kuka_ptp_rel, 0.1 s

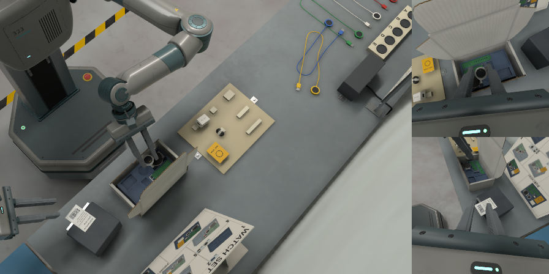R joints 42 52 -4 109 -83 96 -23, 584 -333 164, 34 66 -67, 89 -46 0, 30. L joints 89 16 -79 110 -123 95 78, 654 -33 118, 58 -10 -81, -18 -98 0, 33. Torso joints 609. Base. Camera 1005 -297 1395, -20 32 -93, 72 69 8

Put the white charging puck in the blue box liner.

L: PTP_REL {A1 -1.10, A2 -0.09, A3 -0.82, A4 0.11, A5 -1.47, A6 -0.53, A7 0.53}
L: GRIP(29.1)
